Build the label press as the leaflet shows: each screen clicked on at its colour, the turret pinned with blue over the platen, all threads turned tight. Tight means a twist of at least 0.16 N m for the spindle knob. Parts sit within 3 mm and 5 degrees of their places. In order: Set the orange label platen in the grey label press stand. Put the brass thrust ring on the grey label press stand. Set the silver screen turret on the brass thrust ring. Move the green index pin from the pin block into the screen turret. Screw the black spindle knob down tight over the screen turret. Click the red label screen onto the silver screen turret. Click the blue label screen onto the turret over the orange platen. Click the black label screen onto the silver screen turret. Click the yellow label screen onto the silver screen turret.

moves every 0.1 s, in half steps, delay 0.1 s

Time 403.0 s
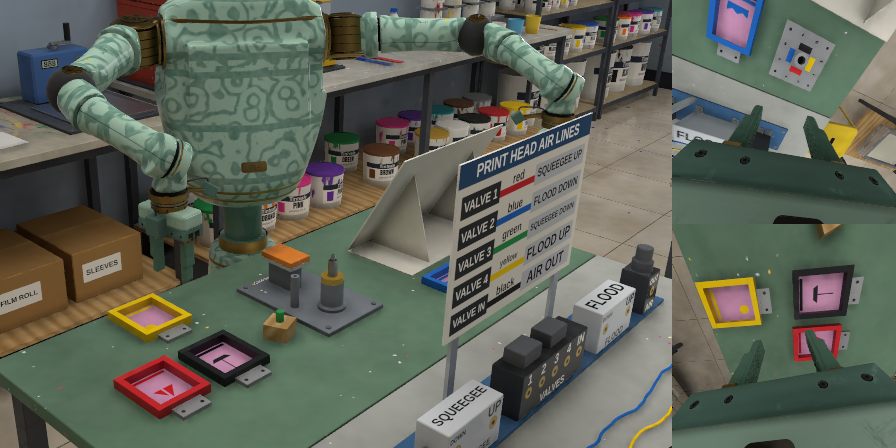C523 R425664583499600500583500444058e374593630 L617649673500600500553500585059e580579733

R492562537500522500500 L465570548500486500500
R495562530500522498493 L462586550500482500500
R498554518500518498500 L469598545500482500500
R499538506500512500500 L476600534500484500500
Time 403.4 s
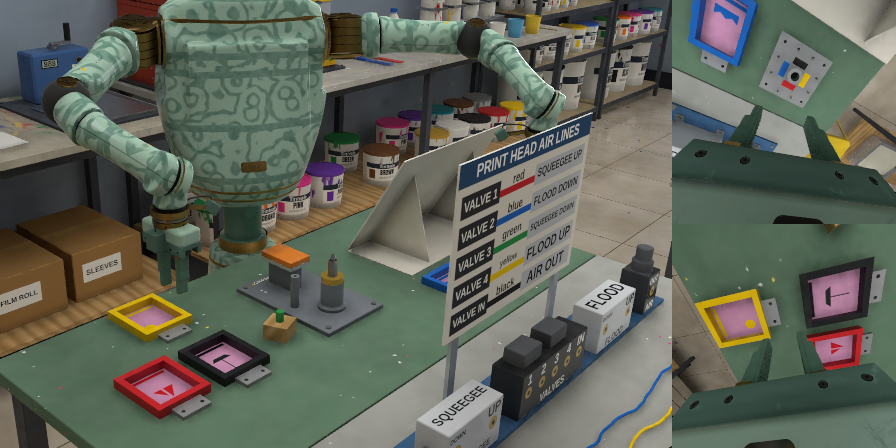C523 R424676590500600500574500432036e370599632 L610663682500600500544500590059e581583743

R500520502500506500500 L486590521500486500500
L491578511498488502500
L495558506
L498540502
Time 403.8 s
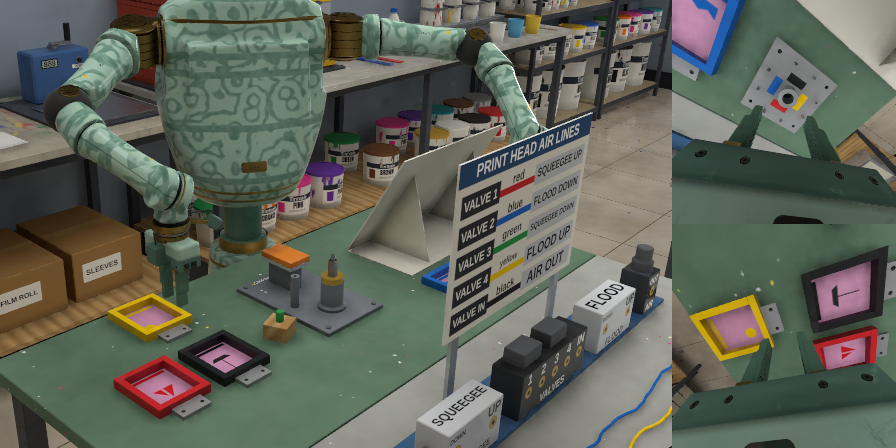C523 R424682591500600500570500428036e370602633 L607683687500600500534500594059e581588741

L500518500
L500504500
hold
hold
hold
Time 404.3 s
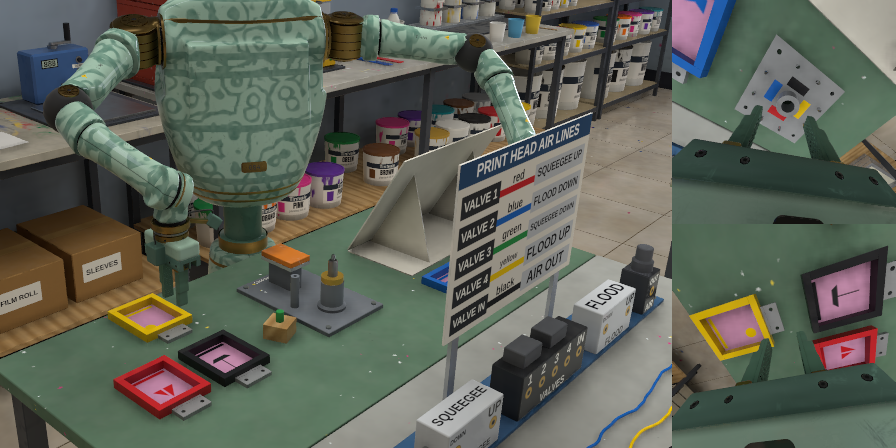C523 R424682591500600500570500428036e370602633 L606689687500600500534501594059e581590739

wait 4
L495518506
L493536509502498498500
L495542508
L497538506
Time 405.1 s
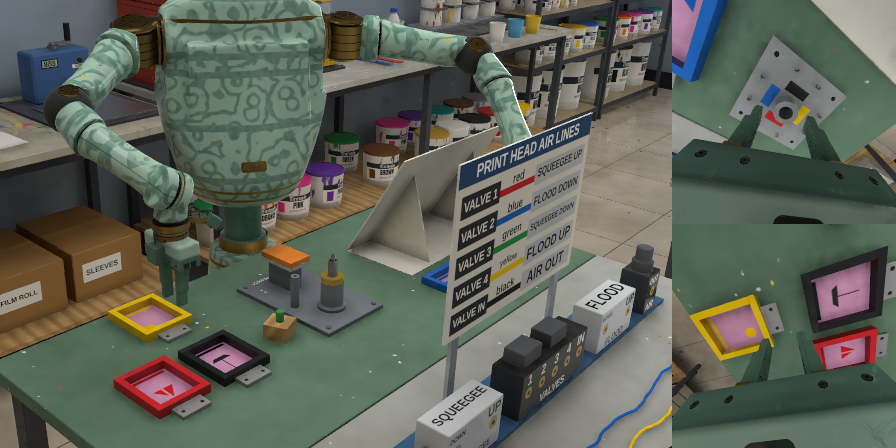C523 R424682591500600500570500428036e370602633 L606694688500600501533499594059e580591737

L498528502
L498520502
L500510500
hold
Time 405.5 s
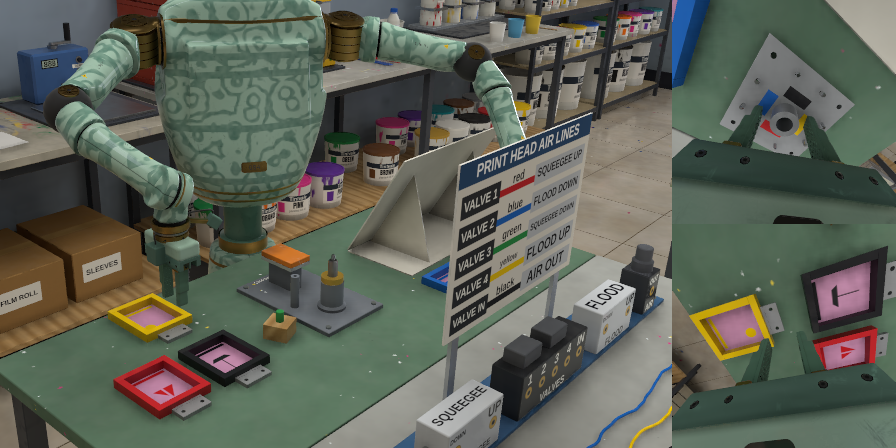C523 R424682591500600500570500428036e370602633 L605700688500600501533499594059e580594734

hold
L500498502500500500460
L500498502500500500460
L500498500500500500460
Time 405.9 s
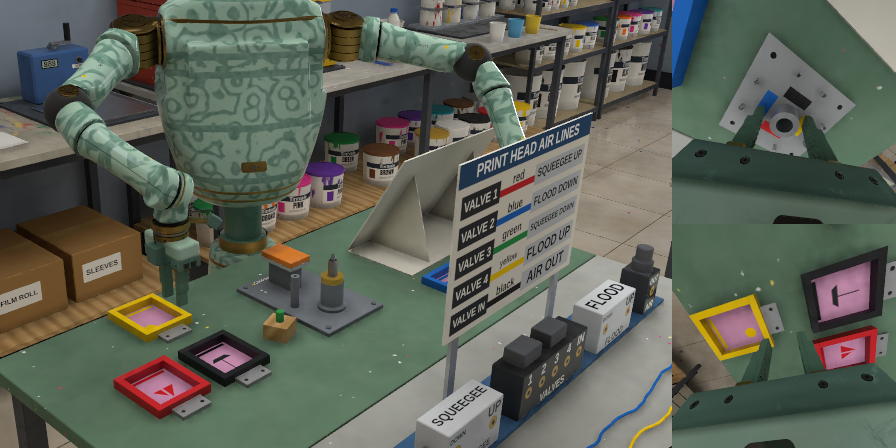C523 R424682591500600500570500428036e370602633 L605700688500600501533499594038e580595734

L500498500500500500490
L500498500500500500490
L500498500500500500490
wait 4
L500468502
L500434500
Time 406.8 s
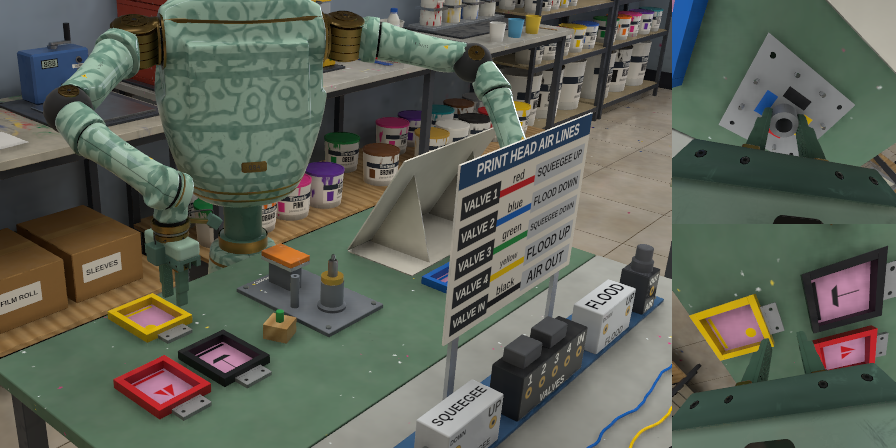C523 R424682591500600500570500428036e370602633 L605699688500600501533499594033e580595734

L498408500
L498394502
L500388500
L500388500
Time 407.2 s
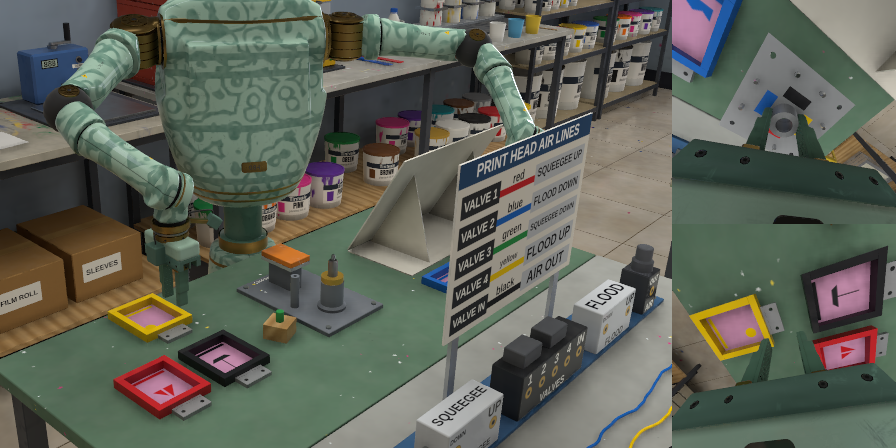C523 R424682591500600500570500428036e370602633 L605680689500600501533499594033e581588744

L500392500
L500394500
L500390500
L498390500
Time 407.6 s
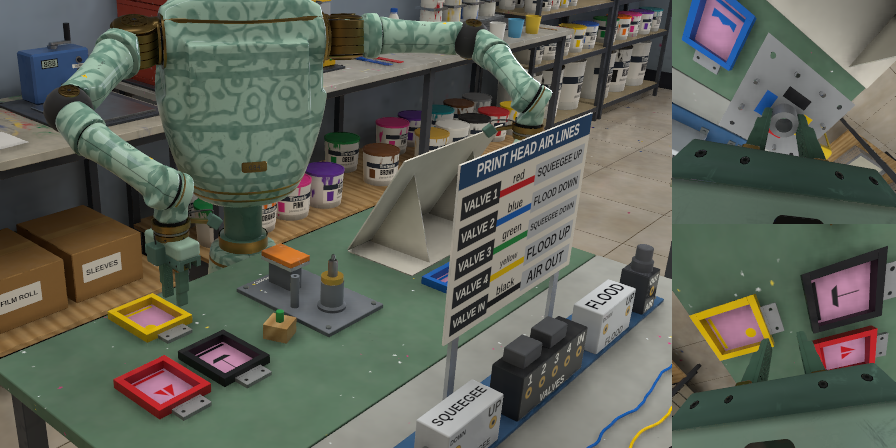C523 R424682591500600500570500428036e370602633 L606657689500600501533499594033e580584753

L498392500
L500394500
L500402500
L498416500
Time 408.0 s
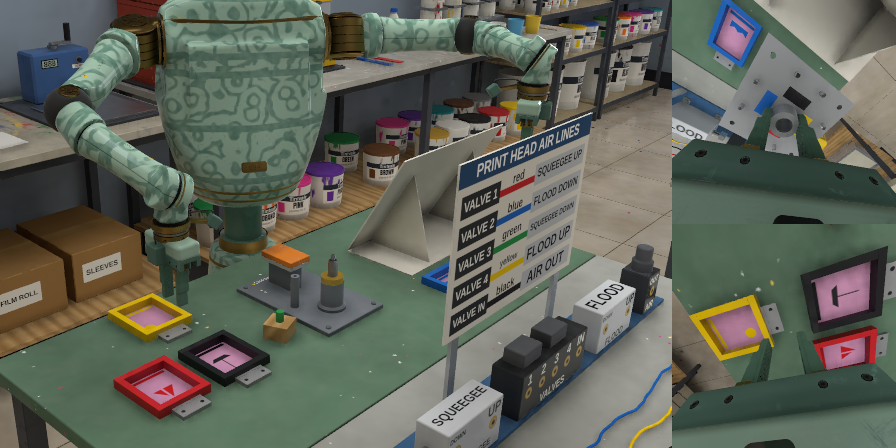C523 R424682591500600500570500428036e370602633 L606634689500600501533499594033e580582756

L498434500
L500452500
L500474500
hold
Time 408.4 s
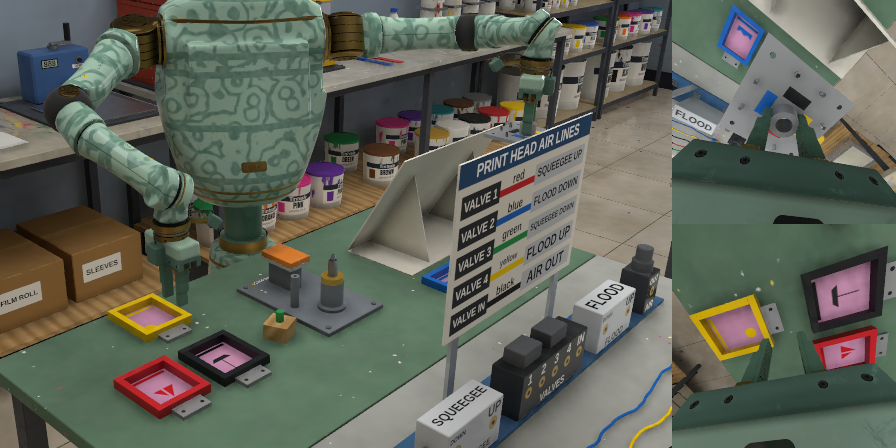C523 R424682591500600500570500428036e370602633 L606623689500600501533499594033e580581755

hold
B500499501
B501495508
B503486520
L496494500 B505476535
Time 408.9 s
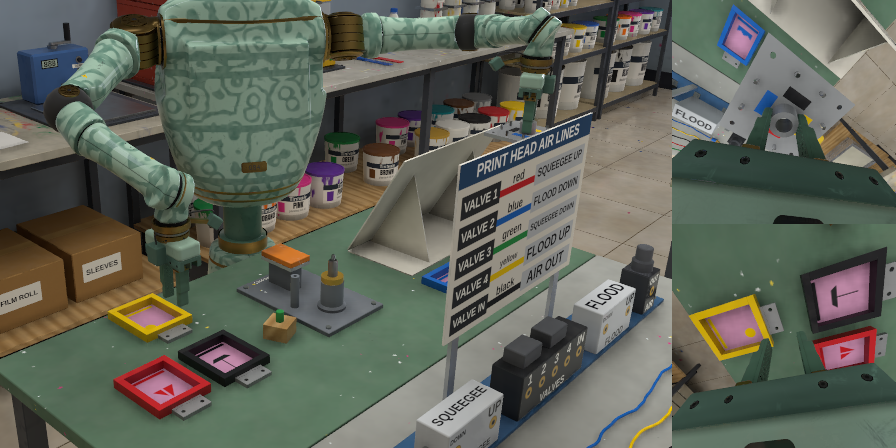C523 R425681591500600500570500429036e371602632 L606623690500600501532499595033e579580756

B507466548
B509459559
B511455566
R498500499 B512452570
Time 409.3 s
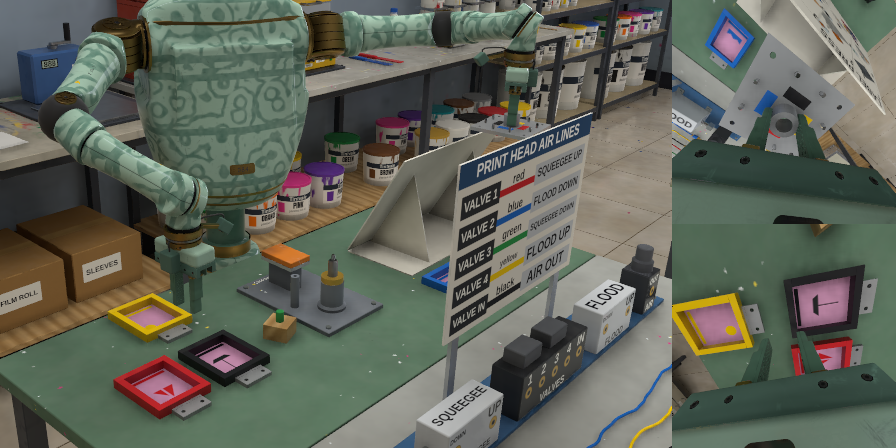C523 R432681582500600500580500439036e373602616 L598622705500600501519499598033e563580767

B512450572
B512452570
B511455566
B509460558
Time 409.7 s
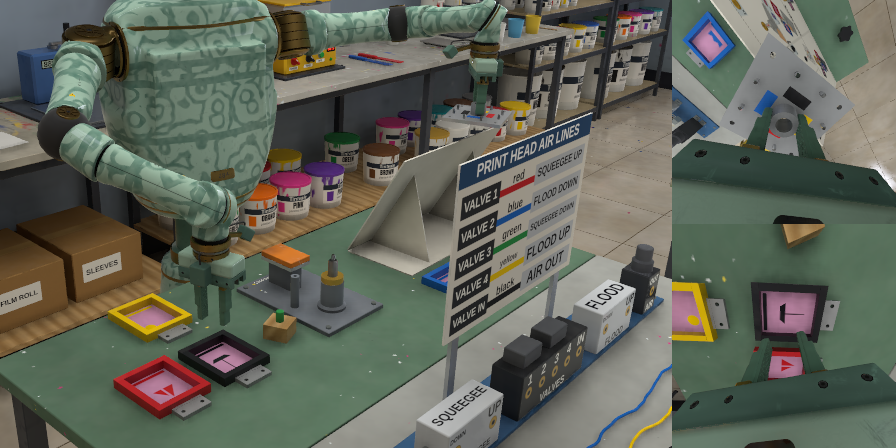C523 R446682572500600500591500458036e381602592 L582622727500600500498499600033e534580780

B507468547
B505477534
B503486520
hold
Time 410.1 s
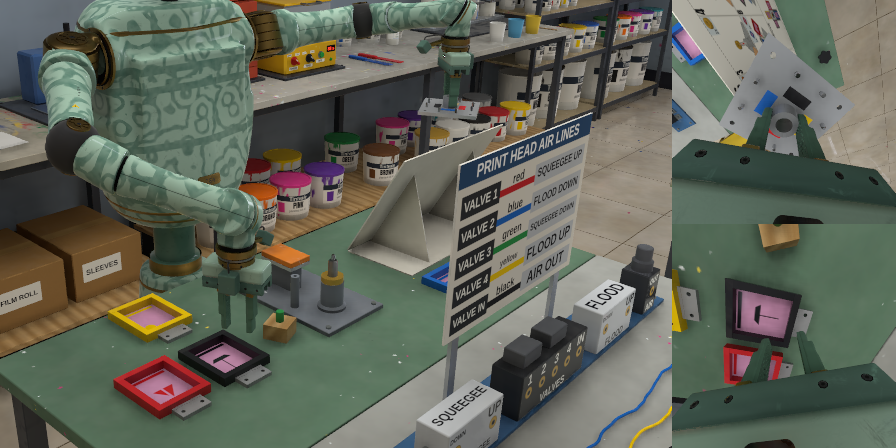C523 R457682566500600500596500472036e390602577 L568622739500600501483499599033e514580785

hold
hold
hold
hold
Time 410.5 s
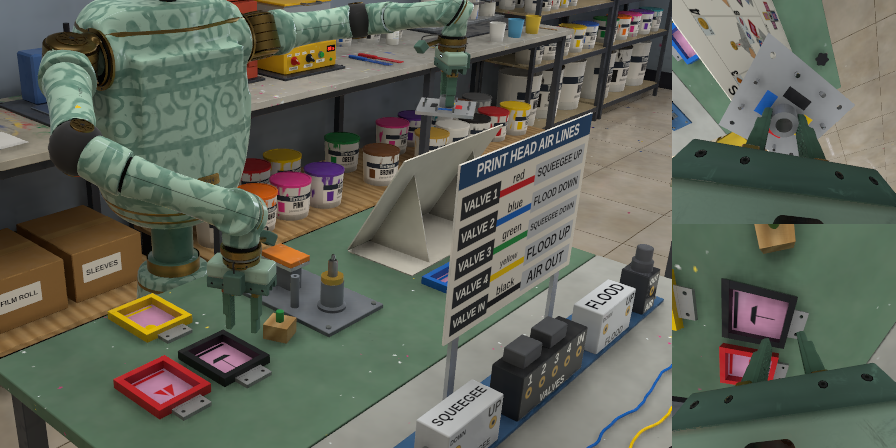C523 R458682566500600500596500473036e391602575 L567622741499600500482499598033e512580785

L479494467500514500500
L461494437500528500500
L449492411500538500500
L437492393500546500500
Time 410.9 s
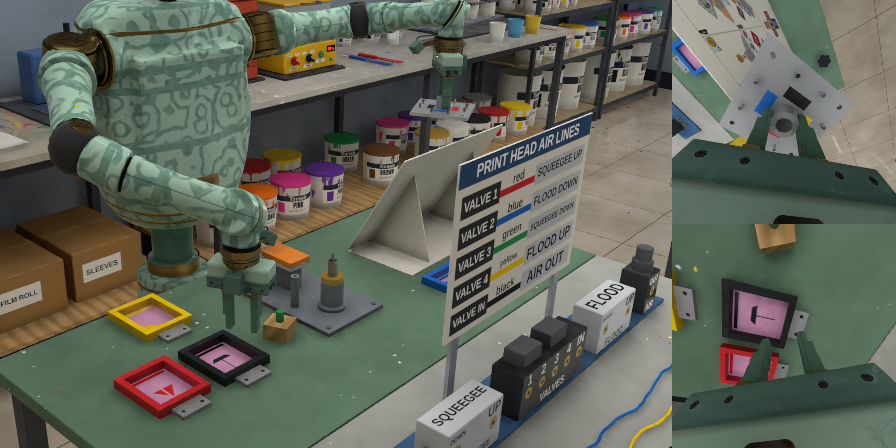C523 R458682566500600500596500473036e391602575 L564622734500600501492499600033e513580784

L434492387500550500500
L434492387499550502500
L432492386499550502500
L434492387500548500500e532478429
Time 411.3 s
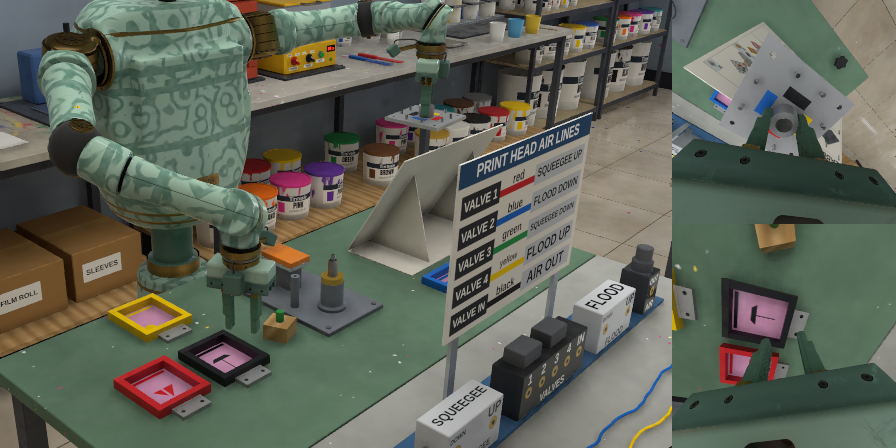C523 R458682566500600500596500473036e391602575 L550621710500600501528499596033e519577774

L434492387498548499500e530474418
L432490386498550499500
L432490386499550502500
L434492387499550502500
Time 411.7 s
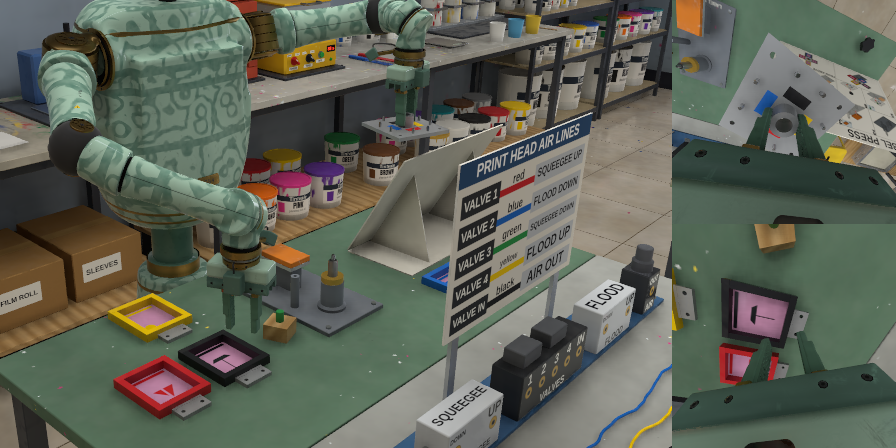C523 R458682566500600500596500473036e391602575 L536620686501600501561499579033e526572757

L435492386498550499500
L433492385498550499500
L432498386499550502500
L435508389499548502500
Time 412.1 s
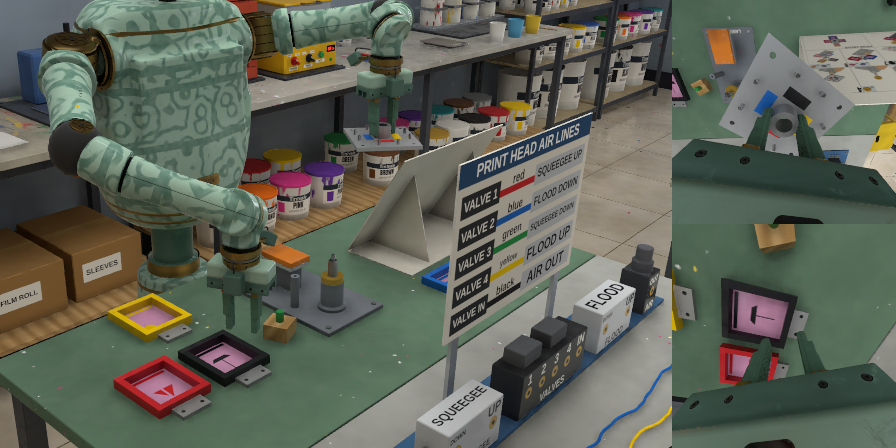C523 R458682566500600500596500473036e391602575 L522619661500600501586499551033e528570733

L437524393498548499500
L441542398498548499500
L449566411497550500500
L458588425497550500500
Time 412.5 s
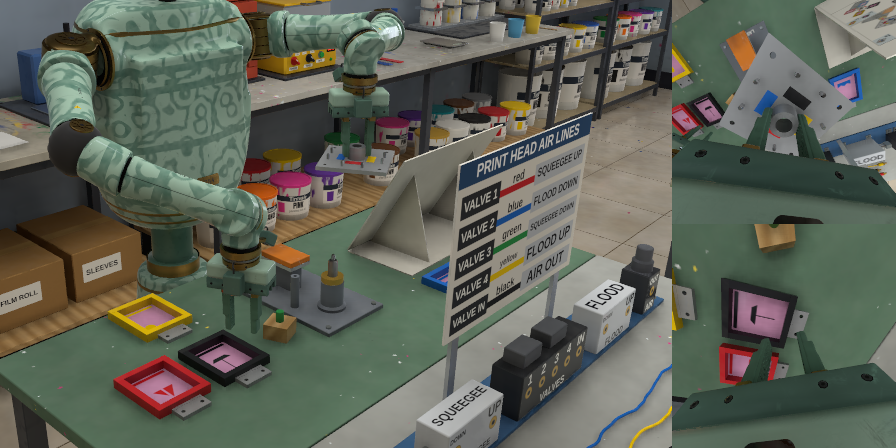C523 R458682566500600500596500473036e391602575 L508625638500600501599500516033e523574708

L468606445498548499500e470594443
L480612463498546499500e473596466
L487608481498538499500e477582484
L494596491498528499500
